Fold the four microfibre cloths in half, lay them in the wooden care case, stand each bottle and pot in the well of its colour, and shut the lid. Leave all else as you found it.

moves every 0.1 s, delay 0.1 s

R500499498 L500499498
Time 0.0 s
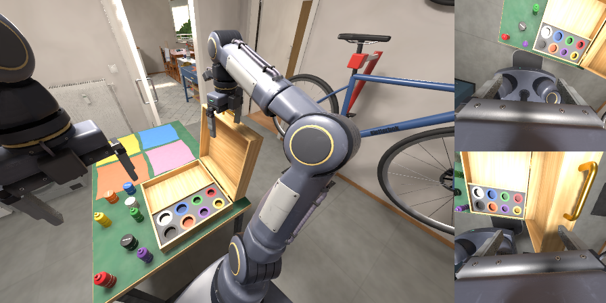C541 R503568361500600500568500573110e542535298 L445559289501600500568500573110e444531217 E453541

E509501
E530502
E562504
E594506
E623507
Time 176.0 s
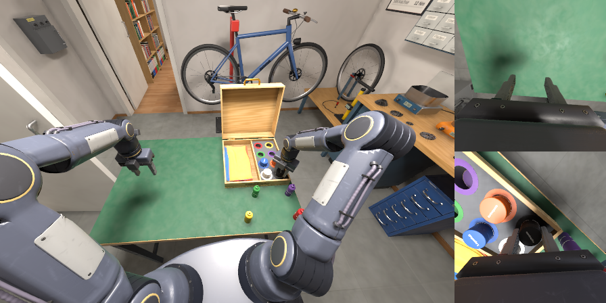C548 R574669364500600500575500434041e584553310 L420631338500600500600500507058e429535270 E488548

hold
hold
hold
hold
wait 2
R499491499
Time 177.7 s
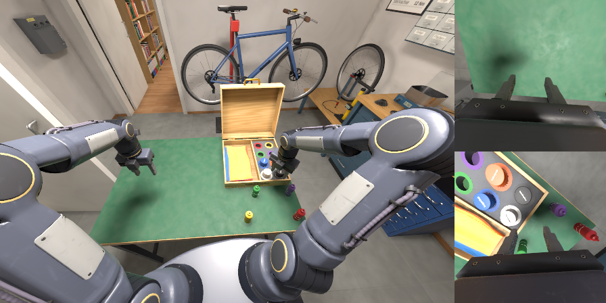C548 R562648347505600504569499428051e578538289 L420631338500600500600500507058e429535270 E488548

R475499470501504499500
R475500469501504499500
R474500469501504499500
R474499470501504498500
R473499470501504498500
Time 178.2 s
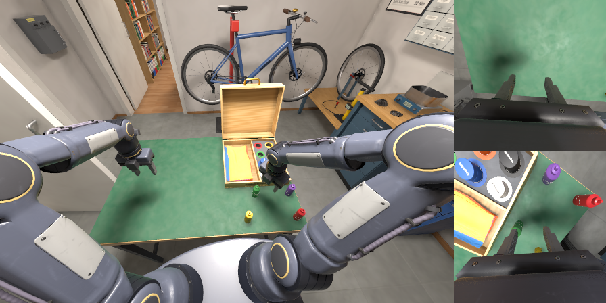C548 R548648331508600506563499422051e575534282 L420631338500600500600500507058e429535270 E488548

R474500470501505499500
R474500470501505499500
R475499471501504499500
R476501471501504499500
R479506474
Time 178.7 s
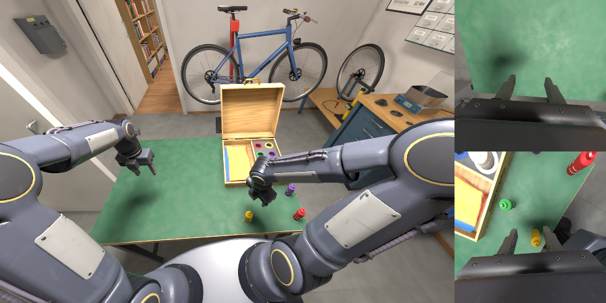C548 R534648315511599508557500418051e572533281 L420631339500600500600500507058e429535270 E488548

R481511478
R485512483
R490510487
R495506493
R499502497
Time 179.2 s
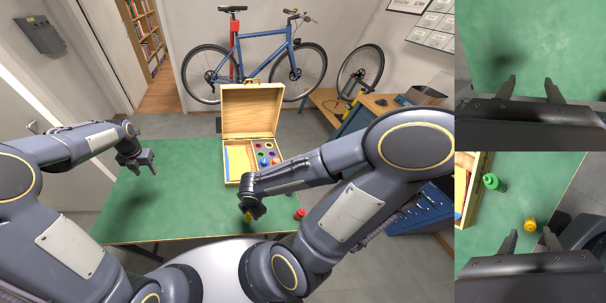C548 R528653307512599507556500417051e567534288 L420631338500600500600500507058e429535270 E488548

hold
hold
R500509500e496504514
R500518500e489508525
R501523500500501500500e484509529
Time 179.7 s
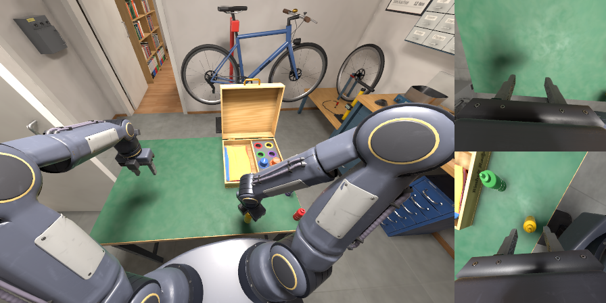C548 R528658308511599507556500417051e565535294 L420631339500600500600500507058e429535270 E488548

R501523500e481510527
R501522499e481510524
R501518499e483509520
R501513499e487507515
R500508499e492505509
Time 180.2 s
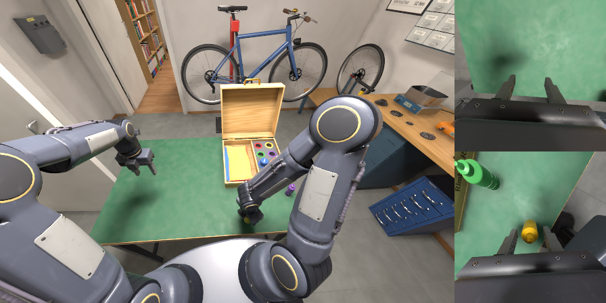C548 R528668308512599507555500417051e556540305 L420631338500600500600500507058e429535270 E488548

hold
hold
hold
R501500500500500500497
hold
hold
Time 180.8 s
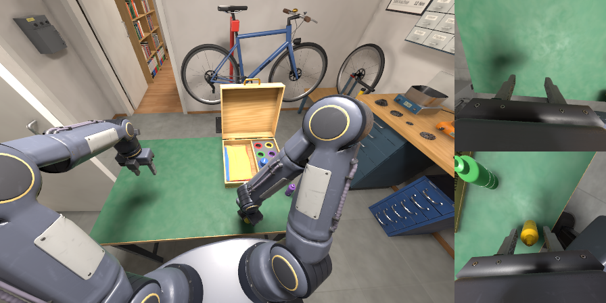C548 R528669308512599507555500417051e555541306 L420631338500600500600500507058e429535270 E488548

hold
hold
hold
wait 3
R500499499501500500497
hold
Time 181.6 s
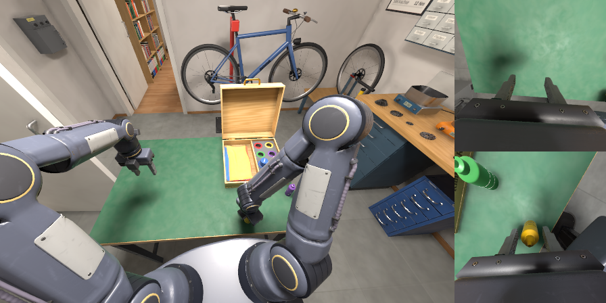C548 R528669308512599507555500417045e555540306 L420631338500600500600500507058e429535270 E488548

R500500499500500500497
hold
R500500499500500500497
hold
R501499499500500500497
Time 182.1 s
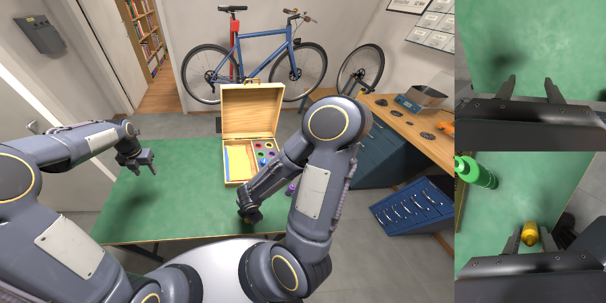C548 R528669308512599508555500417039e554540306 L420631338500600500600500507058e429535270 E488548

hold
R500500499500500500497
R500500499
R500499499500500500497
hold
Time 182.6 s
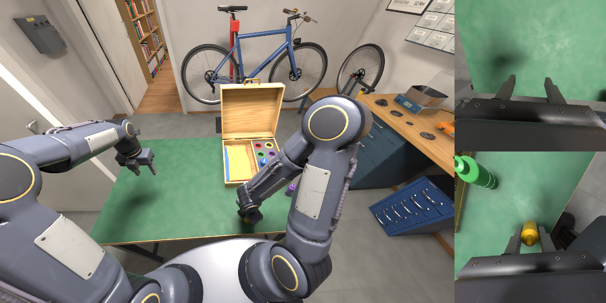C548 R528669308512599508555500417031e555540306 L420631338500600500600500507058e429535270 E488548

R501500499500500500497
hold
hold
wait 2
R500492499
R500483500
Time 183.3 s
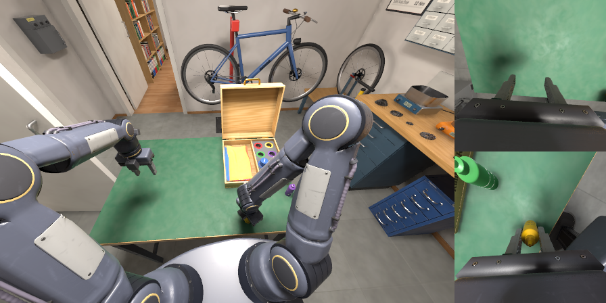C548 R528668308512599507555500417031e556540305 L420631338500600500600500507058e429535270 E488548

R500477501501500500500
R500475501
R498474504500498500500
R497474510500495500500
R495475523500493500500
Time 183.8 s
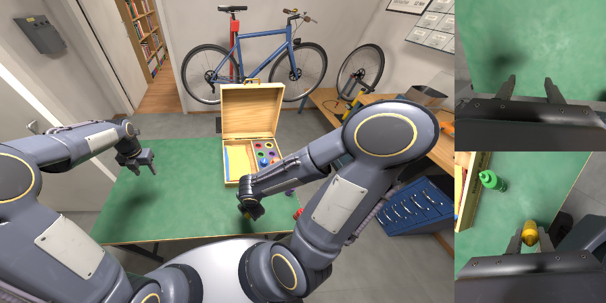C548 R527655311511599508558500419031e566535291 L420631338500600500600500507058e429535270 E488548

R493478534500491500500
R494484540500490500500
R497491542500490500500
R501495541501490500500
R503496541501490500500
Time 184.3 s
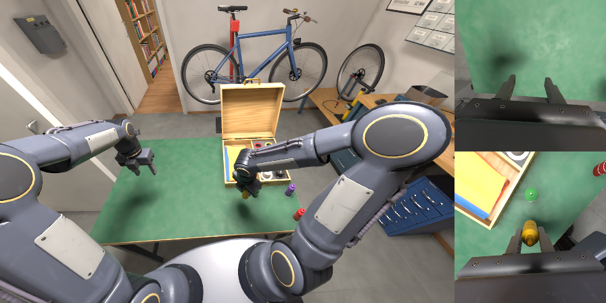C548 R525648331510599510572500430031e568536294 L420631338500600500600500507058e429535270 E488548

R505496542501490500500
R506497542501490500500e504511520
R508498541501490499500
R509499540500491500500
R511499538500491500500
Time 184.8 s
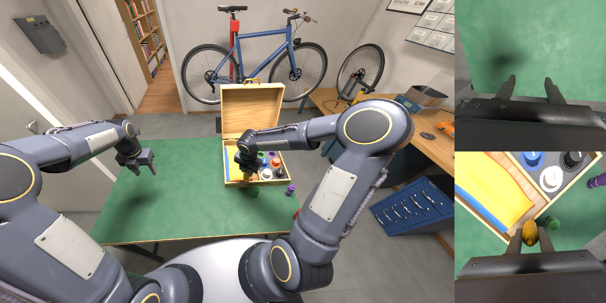C548 R528647354508599512583500444031e569542304 L420631338500600500600500507058e429535270 E488548

R513499537501492500500
R516499537501492500500
R519499536501492500500
R521499535500492500500
R523498535500492500500
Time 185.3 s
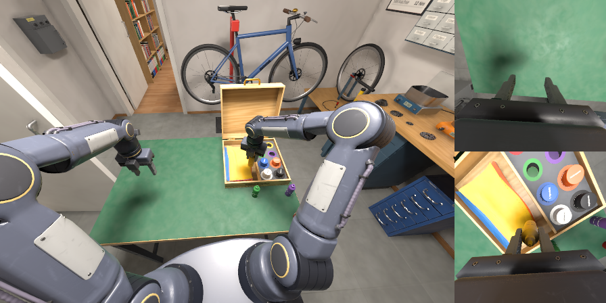C548 R537647375505599512591500458031e573548312 L420631338500600500600500507058e429535269 E488548

R524499535501492500500
R525499535501492499500
R525499534501492499500
R525499534501492500500
R526500533500493500500e509523517
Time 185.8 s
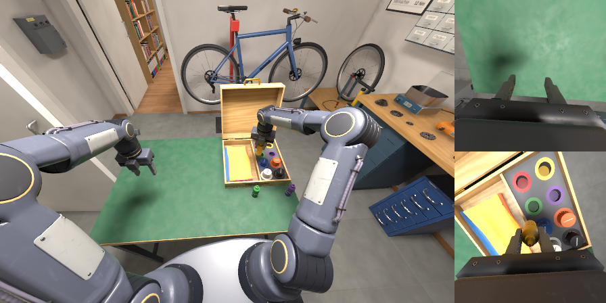C548 R551647394504599514596500472031e576557319 L420631338500600500600500507058e429535269 E488548

R527501534500493500500
R528503535501493500500
R527504533501493500500
R525506529501493499500
R520507524501494499500
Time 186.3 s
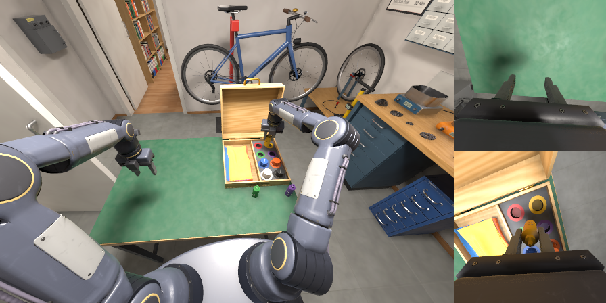C548 R565649412502599514599500485031e579572329 L420631338500600500600500507058e429535269 E488548

R514509517500496500500
R510512513500498500500
R507515509
R504514506
R502508502
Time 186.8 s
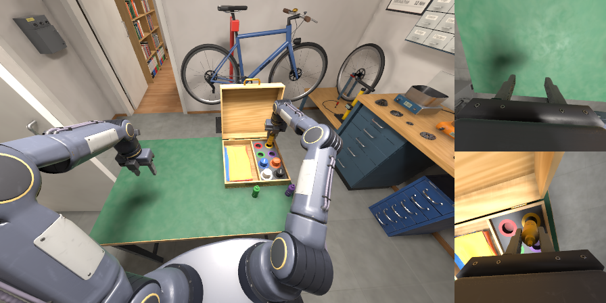C548 R571657420501599514599500489031e577582335 L420631338500600500600500507058e429535269 E488548

hold
hold
hold
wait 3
R499498498
hold
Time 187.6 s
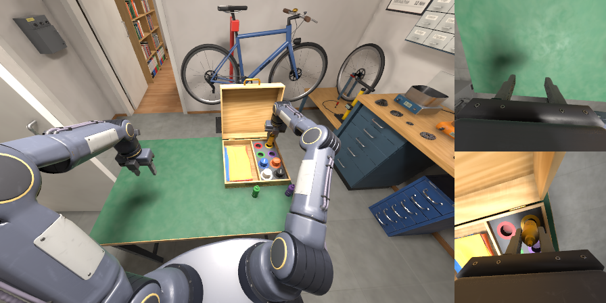C548 R571657420501599514599500489031e577582335 L420631338500600500600500507058e429535269 E488548

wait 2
R500500499
R500501500
R500503500
R500504499
R500506498
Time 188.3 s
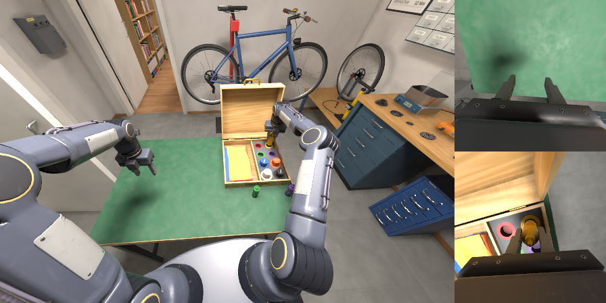C548 R571658420501599514599500489031e577583335 L420631338500600500600500507058e429535269 E488548

R499508499
R499511499
R500512499
R500511498
R500508499
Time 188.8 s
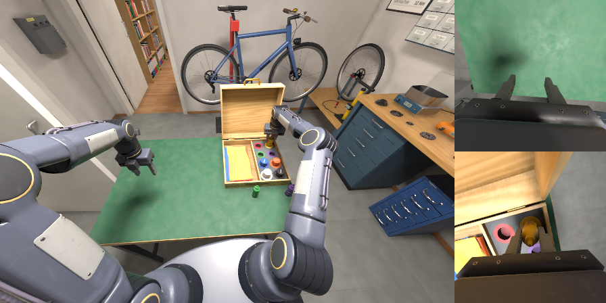C548 R571664420501599514599500489031e578585336 L420631338500600500600500507058e429535269 E488548

R500506499
R500503499
hold
hold
R499499499501500500513
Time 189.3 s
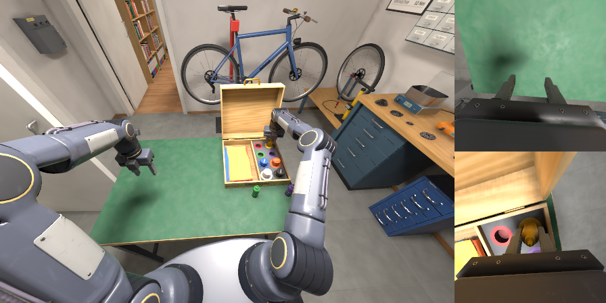C548 R571667420501599514599500489031e577587336 L420631338500600500600500507058e429535269 E488548

hold
hold
hold
hold
R500499498
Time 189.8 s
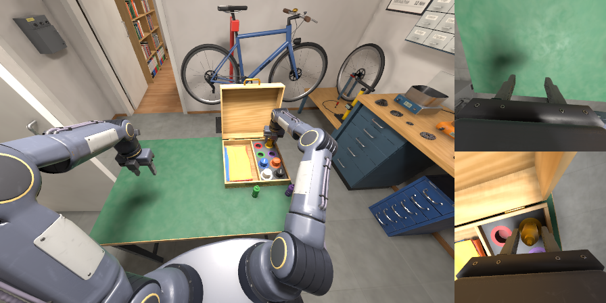C548 R571667420501599515599500489044e578586336 L420631338500600500600500507058e429535269 E488548

hold
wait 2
R500492499
R500483498499499500500
R499476498
R499474496
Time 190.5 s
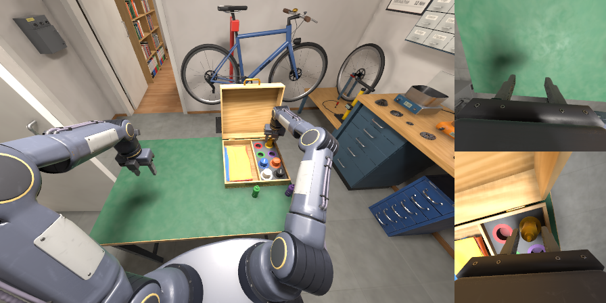C548 R571661420501599514599500490044e577584335 L420631338500600500600500507058e429535269 E488548

R500475489500499500500e506485491
R501478480500498500500e512479485
R501482468500497500500e516470477
R501485458500497500500e518464470
R501490455500496500500e516468469
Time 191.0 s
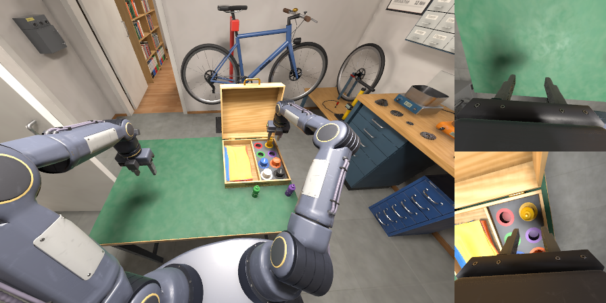C548 R571650407501599514600500494044e584569325 L420631338500600500600500507058e429535269 E488548

R502495457500495500500e513474471
R503498459499495500500e511478473
R503498459499496500500
R503498459499496500500
R503498458500495500500
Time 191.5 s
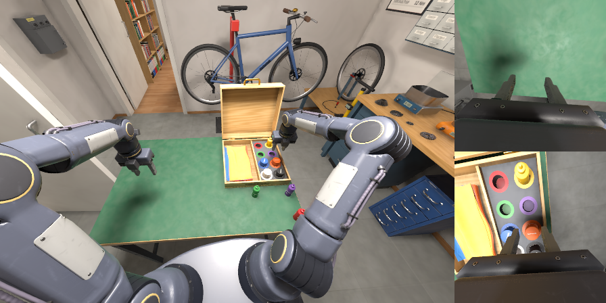C548 R573649385500599514600500502044e590555309 L420631338500600500600500507058e429535269 E488548

R503498458500495500500
R504498458500495500500
R504499458499495500500
R504499458499495500500
R504499458500495501500
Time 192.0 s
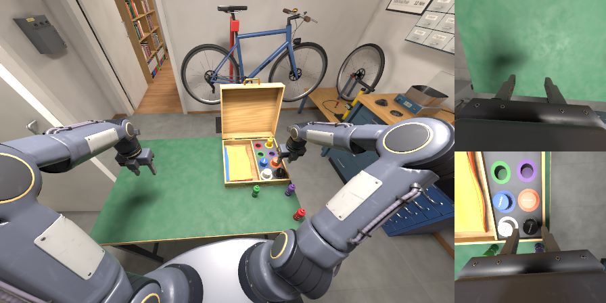C548 R575648363499599514599499512044e590545292 L419631338500600500600500507058e429535270 E488548

R505499458500495500500
R505499458499495500500
R505499459499495500500
R507499459500495500500
R508499458500494500500
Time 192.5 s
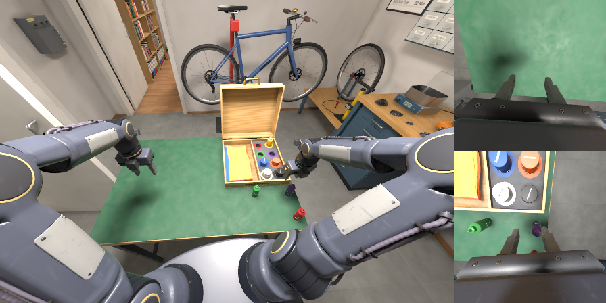C548 R578648340497599514598500521044e583536275 L419631338500600500600500507058e429535270 E488548

R508500459500494500500
R509501459500494500500
R510501461499494500500
R509502464499495500500
R507505468500497500500
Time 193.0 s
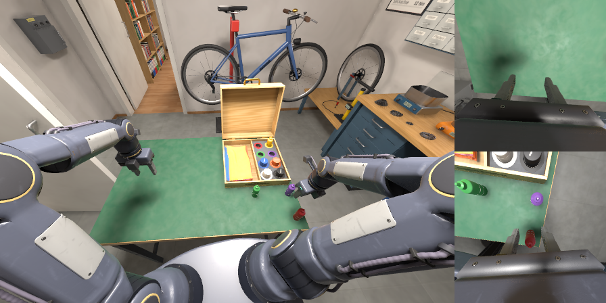C548 R583649320496599513595500531044e572531264 L419631339500600500600500507058e429535270 E488548

R505508474
R504510480
R504509486
R502505492
hold
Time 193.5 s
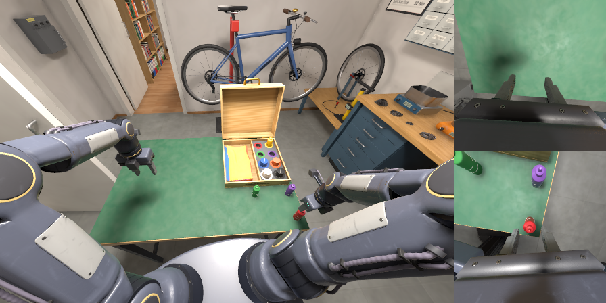C548 R585653311495599513595500532044e570530263 L419631339500600500600500507058e429535270 E488548

R500500498
hold
R500501499
R500508499
R500517499
R500523498
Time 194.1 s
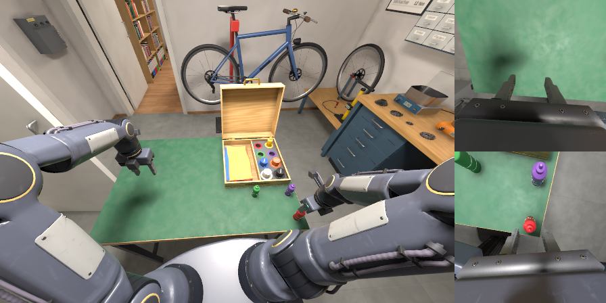C548 R585656311496599513595500532044e574532266 L420631339500600500600500507058e429535270 E488548

R500523498
R499521498
R499518499500499500500
R499513499e516509511
R500508499e511506506
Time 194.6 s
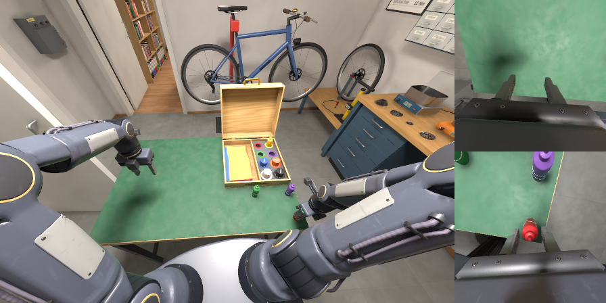C548 R584668310495599513594500533044e585537274 L419631339500600500600500507058e429535270 E488548

R500504498
hold
hold
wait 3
R501499500
hold
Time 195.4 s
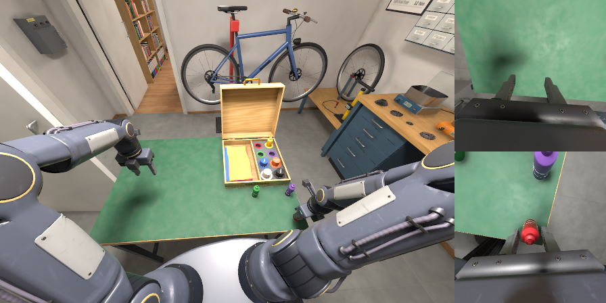C548 R584669310495599513594500533044e587538275 L419631339500600500600500507058e429535270 E488548

hold
R500500499
hold
R500500499500500500497
hold
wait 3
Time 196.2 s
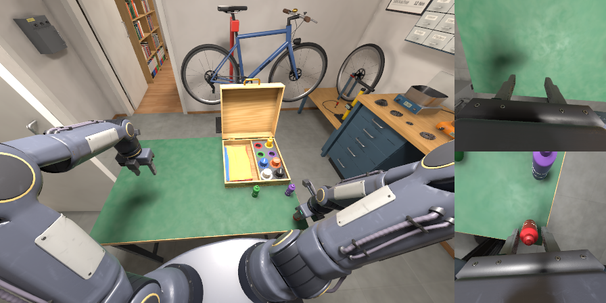C548 R585670310495599513594500533041e587538275 L419631339500600500600500507058e429535270 E488548

R500499499500500500497
hold
R500499499500500500497
hold
R500499499500500500497
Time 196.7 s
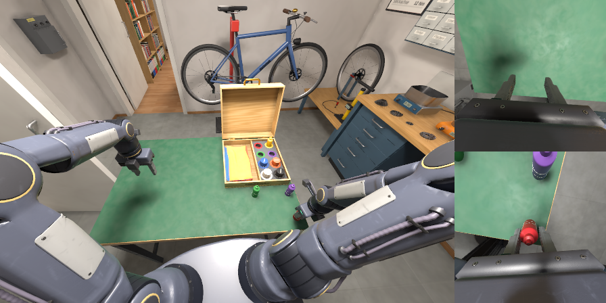C548 R585670310495599513594500533035e587538275 L419631339500600500600500507058e429535270 E488548

hold
R500499499500500500497
hold
hold
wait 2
R499492499
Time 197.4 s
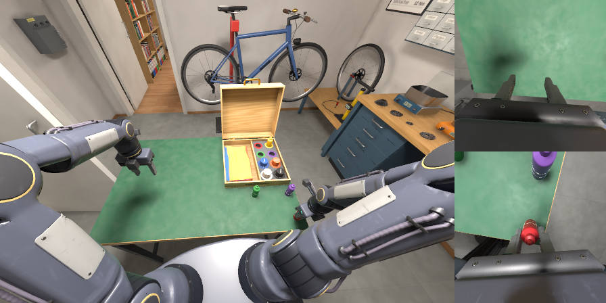C548 R585669310495599512594500533031e587538275 L419631339500600500600500507058e429535270 E488548

R499484499
R499478499501501499500
R498475499
R495475501
R492476504500501501500
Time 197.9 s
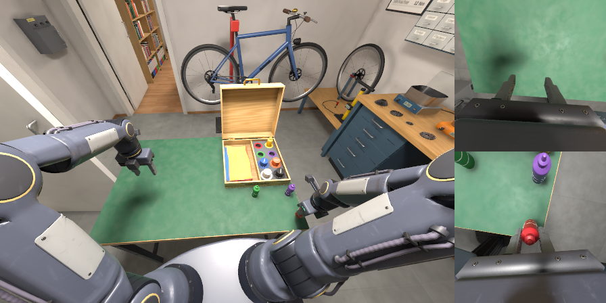C548 R584658311496599513595499532031e575532267 L419631339500600500600500507058e429535270 E488548

R482479510500502501500
R472482517500503500500
R467485522500503500500
R467488527501503500500
R473492530501503501500
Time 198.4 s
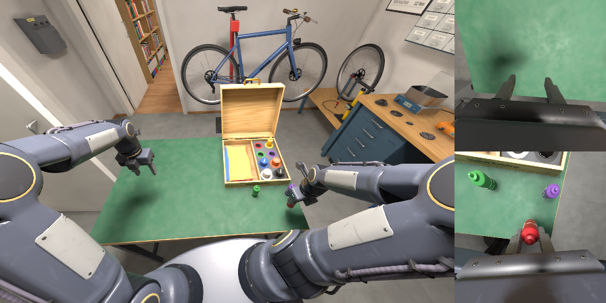C548 R570649321497599513596499527031e571530263 L420631339500600500600500507058e429535270 E488548

R481495532500503501500
R486496534500504501500
R487496537501504500500
R488497539501504500500e529519533
R489498540500504500500
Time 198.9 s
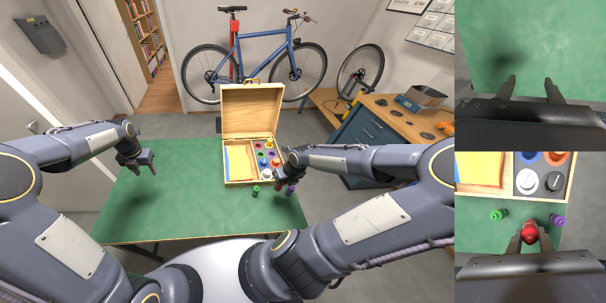C548 R561647340498599514598499521031e586538277 L419631339500600500600500507058e429535270 E488548

R492498539500505501500
R493498539501504500500
R494499538501504500500
R494499538500504500500
R496499539500504500500
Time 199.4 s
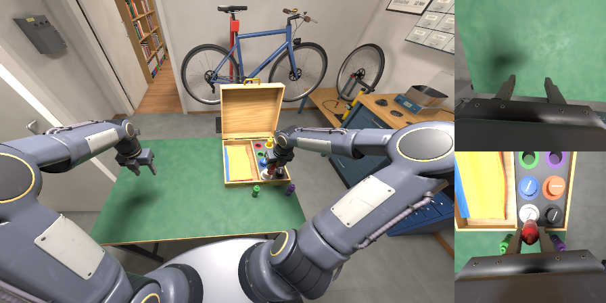C548 R558647362498599514599500513031e592548296 L419631338500600500600500507058e429535270 E488548

R496499539501504500500e502521531
R496499538501504500500
R496499538501504500500
R496499539501504500500
R496499538501504500500
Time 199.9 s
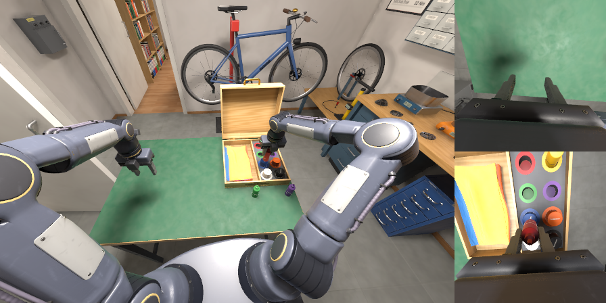C548 R556647384499599514600500506031e591559312 L420631338500600500600500507058e429535269 E488548

R497499539500503500500
R497500541500503500500
R497502542501503500500e486528530
R497504541501503500500
R498506535
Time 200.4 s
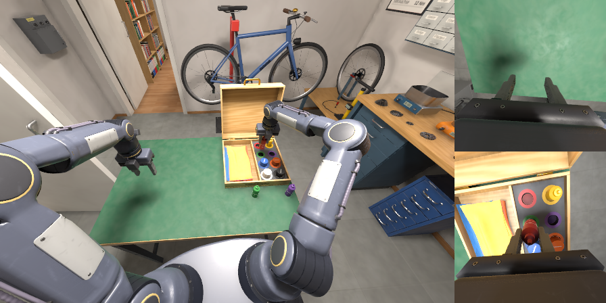C548 R554648406500599513600500499031e583572327 L420631338500600500600500507058e429535269 E488548

R498508529501502500500
R499510522
R499513515
R499513509
R500513506
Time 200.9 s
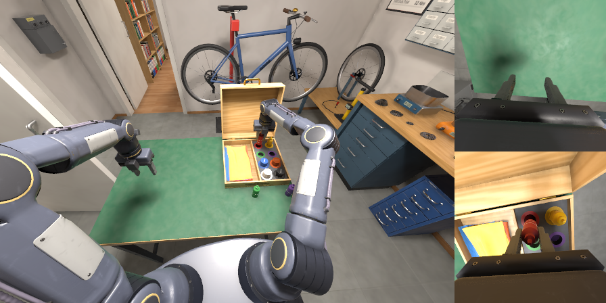C548 R553655418500599514600500498031e576582335 L420631338500600500600500507058e429535269 E488548

R500507503
hold
hold
R500499498
hold
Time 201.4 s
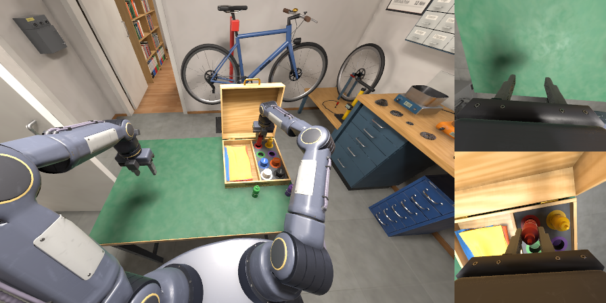C548 R553657419500599514600500498031e576584336 L420631338500600500600500507058e429535269 E488548

R500500498
R500501498
R500503498
R500504498
R500506498
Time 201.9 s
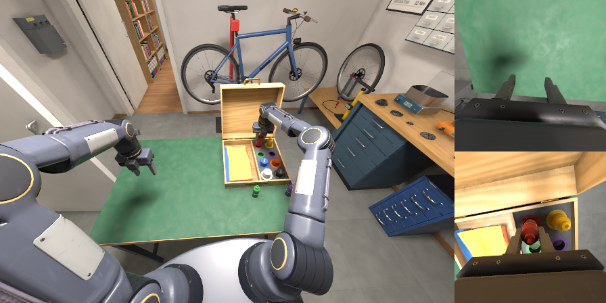C548 R553659418500599514600500498031e576584336 L420631338500600500600500507058e429535269 E488548

R500507498
R500510498
R499512499
R499511499
R500508499
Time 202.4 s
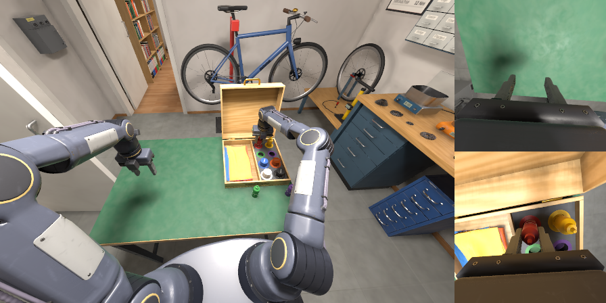C548 R553665418500599514600500498031e576587337 L420631338500600500600500507058e429535269 E488548

R500505499
R500503499
hold
hold
R499500498500500500512
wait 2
R500500499
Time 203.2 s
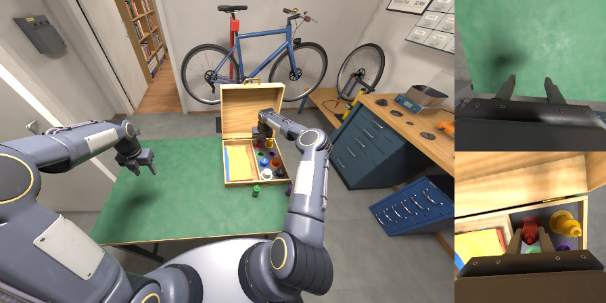C548 R553666418500599514600500498031e576587337 L420631338500600500600500507058e429535269 E488548

hold
hold
hold
hold
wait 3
R500489499
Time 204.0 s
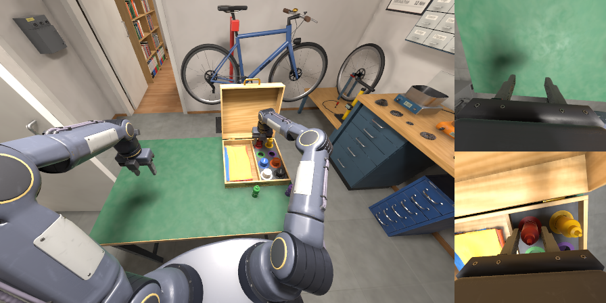C548 R553667418500599514600500498043e576588337 L420631338500600500600500507058e429535269 E488548

R500478498e500493498
R500471496e501489496
R501471491499500500500e503486493
R505473477498500500500e512477486
R510477463498500500500e521470477
